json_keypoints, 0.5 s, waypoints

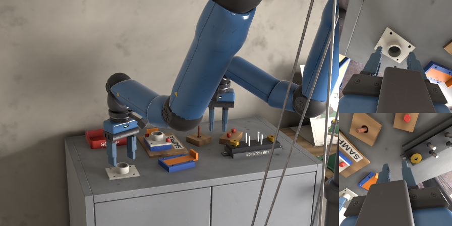R 480 -186 992, 1 0 -100, -72 -69 0, 30. L 573 131 949, 0 0 -100, -2 -100 0, 60. Base. Camera -636 1055 1639, 69 -64 -34, -68 -74 0
{"right": {"points": [479.1, -186.2, 1111.8, 497.9, -169.2, 991.9, 461.7, -203.6, 991.7]}, "left": {"points": [572.8, 131.3, 1069.4, 572.0, 91.2, 949.4, 573.4, 171.2, 949.4]}, "base": [0.0, 0.0, 0.000]}

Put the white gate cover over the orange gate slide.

{"right": {"points": [479.1, -186.0, 1111.7, 497.9, -169.1, 991.8, 461.7, -203.5, 991.6]}, "left": {"points": [570.5, 133.1, 1041.5, 569.6, 93.0, 921.6, 571.0, 173.0, 921.5]}, "base": [-0.1, 0.0, 0.000]}
